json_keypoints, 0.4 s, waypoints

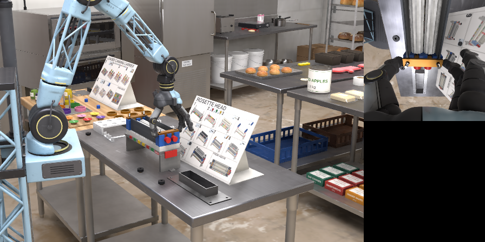R 551 133 176, 3 1 -100, 96 28 3, 97, tips 0 -65 176, 30 95 176, 0 56 179, -30 95 176. Base. Camera 20 -1886 841, 27 92 -29, 96 -28 0
{"arm": {"points": [547.9, 131.7, 295.5, 495.3, 116.3, 173.8, 607.5, 149.0, 177.2], "thumb": [0.0, -64.6, 176.0], "index": [30.3, 94.6, 176.3], "middle": [0.0, 55.6, 178.6], "ring": [-30.3, 95.1, 176.0]}, "base": [0.0, 0.0, 0.000]}

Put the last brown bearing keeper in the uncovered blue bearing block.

{"arm": {"points": [549.3, 118.6, 324.6, 495.1, 102.1, 202.3, 612.5, 136.3, 207.0], "thumb": [0.0, -67.9, 176.0], "index": [30.3, 100.6, 173.3], "middle": [0.0, 58.1, 178.4], "ring": [-30.3, 100.1, 173.0]}}
